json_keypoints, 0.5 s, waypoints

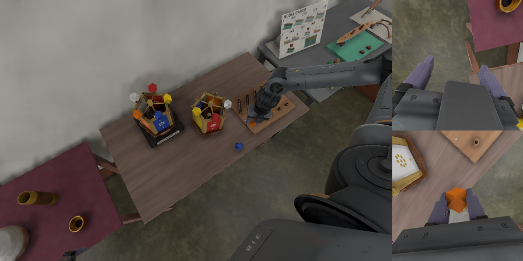R 285 -501 200, 0 0 -100, -78 -63 0, 35. L 340 399 195, 1 0 -100, 82 -58 0, 94. Base. Camera 203 -41 956, 29 -28 -92, -69 -72 0
{"right": {"points": [285.0, -500.9, 319.6, 306.9, -483.4, 199.7, 263.8, -518.1, 199.5]}, "left": {"points": [339.8, 398.9, 315.3, 387.0, 366.1, 195.6, 293.9, 431.8, 195.1]}, "base": [0.0, 0.0, 0.000]}

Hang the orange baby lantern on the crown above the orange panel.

{"right": {"points": [409.2, -501.5, 393.2, 431.4, -487.6, 273.1, 386.6, -516.3, 273.3]}, "left": {"points": [339.9, 399.0, 315.6, 387.2, 366.3, 195.8, 294.0, 432.0, 195.3]}, "base": [-0.1, -0.2, 0.000]}
